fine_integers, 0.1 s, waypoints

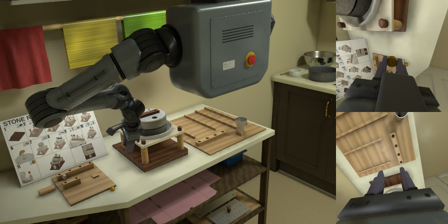R 384 -266 273, 0 0 -100, -99 15 0, 44. L 310 211 168, 44 -2 -90, -88 20 -44, 28. Base. Camera -748 723 776, 77 -52 -37, -58 -81 -6
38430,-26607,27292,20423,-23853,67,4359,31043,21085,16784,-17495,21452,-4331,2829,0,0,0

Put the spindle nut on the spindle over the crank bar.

38524,-26715,27343,20426,-23858,62,4359,31613,19218,17954,-19346,20629,-4182,0,-15,13,0
